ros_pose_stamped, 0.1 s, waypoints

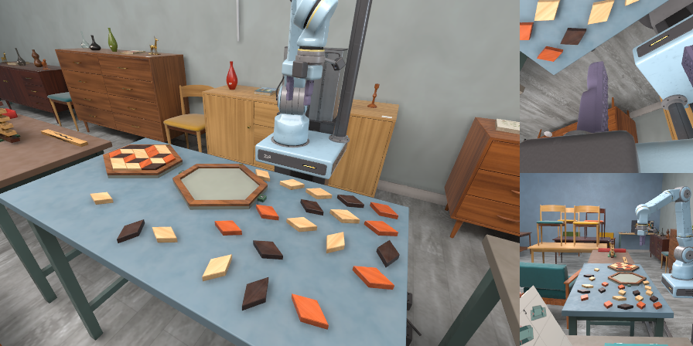R 395 156 315, 0 0 -100, -40 -91 0, 54. Base. Camera 1046 361 469, -78 -40 -49, -47 88 2
pose: {position: {x: 0.3951, y: 0.1560, z: 0.3147}, orientation: {x: 0.978, y: -0.206, z: 0.000, w: 0.002}}
gripper: {position: 0.0540}
base: {forward: 0.0000, left: 0.0000, turn_left: 0.000}

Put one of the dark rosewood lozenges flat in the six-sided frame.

pose: {position: {x: 0.3881, y: 0.1833, z: 0.2807}, orientation: {x: 0.965, y: -0.262, z: 0.002, w: -0.002}}
